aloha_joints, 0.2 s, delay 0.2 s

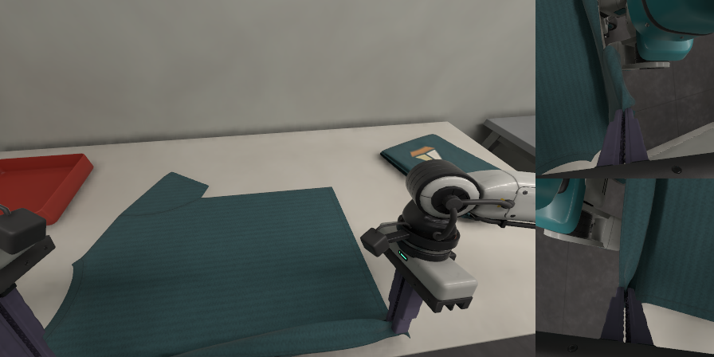R joints 89 59 -100 131 -78 91 -24, 236 -227 869, -37 -4 -93, 92 11 -37, 4. L joints 107 81 -93 144 -56 103 -16, 170 275 974, -38 -4 -93, -92 -11 38, 3. Torso joints 335. Base. Head 0 45. Camera 151 0 1306, 71 0 -71, 0 -100 0
[1.870, 1.409, -1.629, 2.509, -0.976, 1.795, -0.282, 0.02, 1.546, 1.022, -1.740, 2.293, -1.354, 1.590, -0.426, 0.03, 0.335, 0.000, 0.000, 0.000, 0.001, 0.786]

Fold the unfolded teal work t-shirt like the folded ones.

[1.824, 1.357, -1.656, 2.414, -0.996, 1.801, -0.329, 0.01, 1.532, 0.984, -1.744, 2.221, -1.317, 1.612, -0.459, 0.00, 0.335, 0.000, 0.000, 0.000, 0.000, 0.786]
